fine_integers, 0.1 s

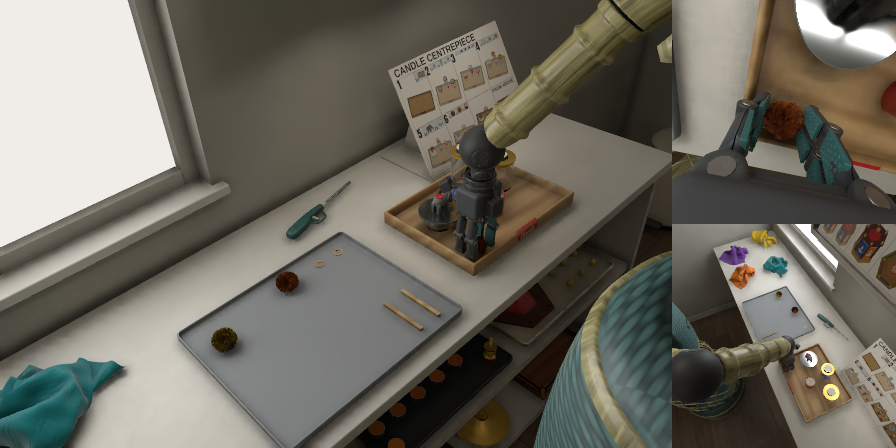R 625 -368 41, 0 0 -100, 2 -100 0, 46. Base. Camera 4 439 876, 64 -46 -61, -63 -77 -8
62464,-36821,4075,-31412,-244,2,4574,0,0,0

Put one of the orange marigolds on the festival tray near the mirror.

62490,-36798,3364,-31416,-250,-45,4102,-6,5,0
